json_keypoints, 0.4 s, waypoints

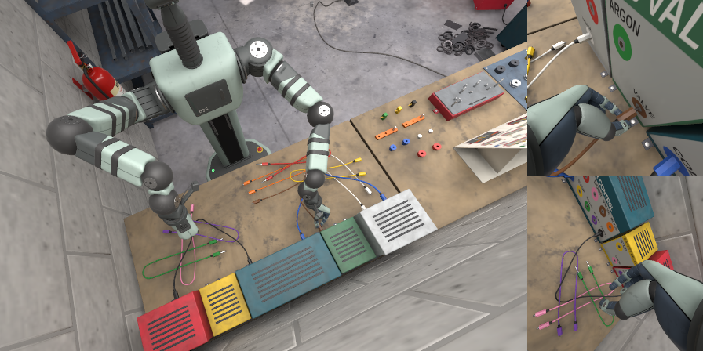R 488 -223 317, -39 -20 -90, 91 8 -42, 11, tips 12 23 104, 13 57 105, 5 36 62, -8 34 55. L 643 194 62, 53 -44 -73, -7 -88 48, 5, tips 15 -27 104, 13 -50 105, 6 -38 52, -9 -37 46. Base. Camera 732 -5 1092, -35 8 -93, 41 91 -8
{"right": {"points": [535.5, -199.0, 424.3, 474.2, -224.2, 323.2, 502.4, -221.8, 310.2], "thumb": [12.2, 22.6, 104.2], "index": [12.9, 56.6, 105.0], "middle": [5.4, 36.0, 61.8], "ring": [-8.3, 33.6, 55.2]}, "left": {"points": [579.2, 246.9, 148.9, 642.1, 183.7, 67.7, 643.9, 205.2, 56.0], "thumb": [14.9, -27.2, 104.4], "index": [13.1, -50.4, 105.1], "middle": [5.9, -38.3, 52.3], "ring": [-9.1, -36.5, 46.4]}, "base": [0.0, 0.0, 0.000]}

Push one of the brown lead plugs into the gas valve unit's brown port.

{"right": {"points": [535.3, -199.1, 424.4, 473.9, -224.3, 323.2, 502.1, -221.9, 310.3], "thumb": [12.4, 22.7, 104.2], "index": [12.8, 56.3, 105.0], "middle": [5.4, 36.1, 62.0], "ring": [-8.3, 33.6, 54.8]}, "left": {"points": [586.5, 247.0, 150.9, 649.6, 185.8, 68.6, 651.0, 203.3, 59.1], "thumb": [15.9, -42.7, 98.3], "index": [16.0, -35.0, 99.1], "middle": [5.8, -38.3, 52.3], "ring": [-9.1, -36.6, 46.3]}, "base": [0.1, 0.0, 0.000]}
